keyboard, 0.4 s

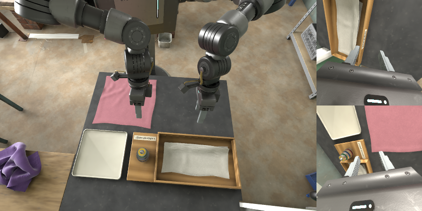R -62 596 289, -2 95 -31, 7 31 95, 56. L 166 595 270, -2 95 -31, 7 32 95, 56. Camera 718, 1 89 46, 100 -1 0

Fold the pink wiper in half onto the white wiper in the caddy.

R> a74 f24 w48 i7 e1 l1 L> a76 f23 w46 i8 l1
